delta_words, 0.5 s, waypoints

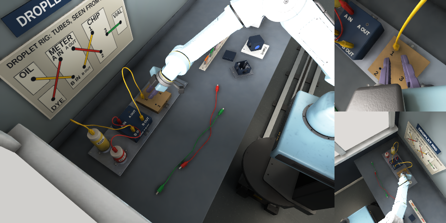R -106 637 466, -62 76 -19, -28 1 96, 22. Camera 1545, -5 85 52, 100 6 0

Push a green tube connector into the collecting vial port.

R right 131 up 6 near 23 tipaway 13 ccw 14 tipright 29
